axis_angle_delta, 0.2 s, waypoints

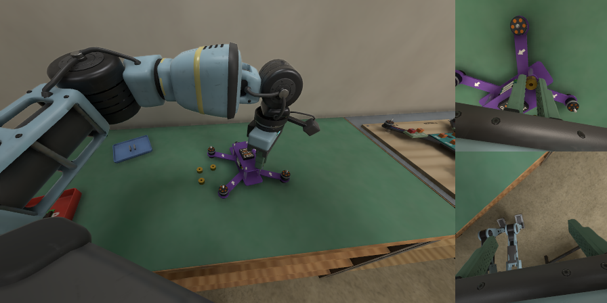R 366 -339 205, 0 0 -100, 0 -100 0, 110. L 517 32 78, 0 -1 -100, -97 23 0, 17. Base. Head 19 44. Camera 216 27 388, 68 24 -69, 33 -95 0

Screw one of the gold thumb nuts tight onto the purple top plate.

left position: 0.0 0.0 0.0; rotation: 0.00 0.00 -1.00 29.3; gripper: 1.3
base: 0.0 0.0 0.0
